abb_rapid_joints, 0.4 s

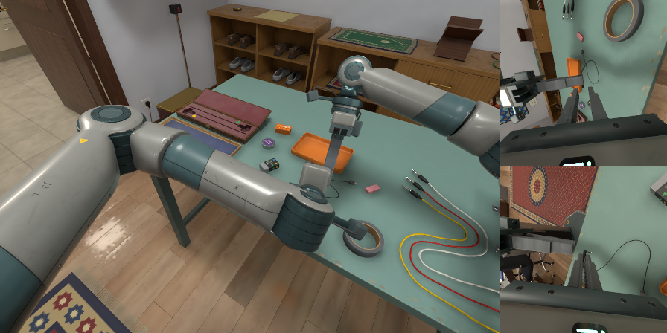R joints 76 48 -72 93 116 -106 -10, 514 -260 128, -50 28 -82, 71 -41 -58, 6. L joints 85 -5 -99 123 -154 95 8, 495 -219 143, 71 -41 -57, -50 29 -82, 24. Torso joints 655. Camera 137 -14 583, 70 -10 -70, -14 -99 0
T_ROB_R: MoveAbsJ [75.9,48.0,-72.4,93.2,115.6,-105.9,-9.7], vmax, fine, tool0;
T_ROB_R: g_MoveTo 5.8;
T_ROB_L: MoveAbsJ [84.5,-5.0,-99.3,122.8,-154.0,94.6,8.4], vmax, fine, tool0;
T_ROB_L: g_MoveTo 24.1;
Set_torso [655.0];

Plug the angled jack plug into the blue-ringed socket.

T_ROB_R: MoveAbsJ [75.9,48.0,-72.3,93.3,115.5,-105.8,-9.7], vmax, fine, tool0;
T_ROB_R: g_MoveTo 0.0;
T_ROB_L: MoveAbsJ [84.1,-4.9,-99.9,120.9,-154.7,92.7,7.8], vmax, fine, tool0;
